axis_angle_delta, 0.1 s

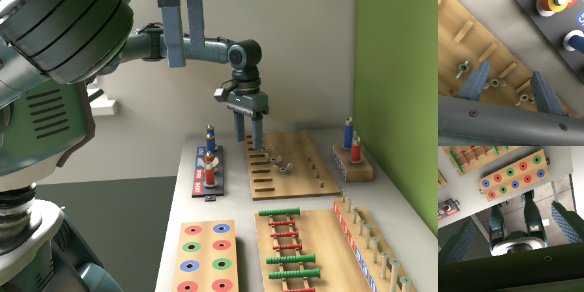R 349 -50 1229, 0 0 -100, 0 -100 0, 110. L 365 394 930, -1 0 -100, -67 74 0, 60. Base. Camera 512 -681 1333, -19 92 -36, 98 18 -7

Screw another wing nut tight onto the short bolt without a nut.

right position: 0.0 0.0 0.0
left position: 4.0 1.7 -0.8; rotation: 0.01 -0.03 1.00 17.0
